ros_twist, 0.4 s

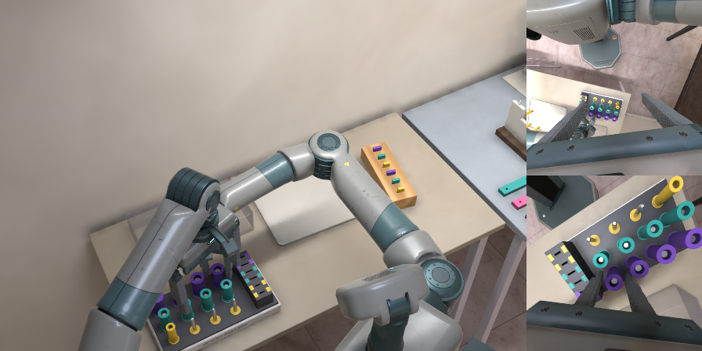R 588 -68 88, 0 0 -100, 87 50 0, 51. L 369 133 488, 0 0 -100, 0 100 0, 128. Base. Camera -198 573 1550, 46 -49 -74, -76 -65 -4

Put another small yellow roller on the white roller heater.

right_twist: {linear: {x: 0.001, y: -0.002, z: 0.052}, angular: {x: 0.00, y: 0.00, z: 0.00}}
right_gripper: {position: 0.051}
left_twist: {linear: {x: 0.000, y: 0.000, z: 0.000}, angular: {x: 0.00, y: 0.00, z: 0.00}}
left_gripper: {position: 0.128}
cmd_vel: {linear: {x: 0.000, y: 0.000}, angular: {z: 0.000}}
